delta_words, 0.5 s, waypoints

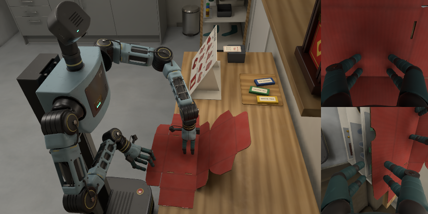R -137 1027 772, 64 76 -10, 76 -64 -11, 41, tips 19 -29 131, 19 28 131, -19 29 131, -19 -28 131. L 61 1016 857, 0 100 0, 15 0 99, 57, tips 19 37 131, 19 -37 131, -19 -36 131, -19 37 131. Base. Camera 1033, -5 66 75, 100 8 0

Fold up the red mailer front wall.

R right 23 up 6 near 1 tipleft 1 close 1t500501500m500500500r500499500 L down 9 away 1 tipaway 0 open 2t500499500i500498501m500499500r500500500 B500500500
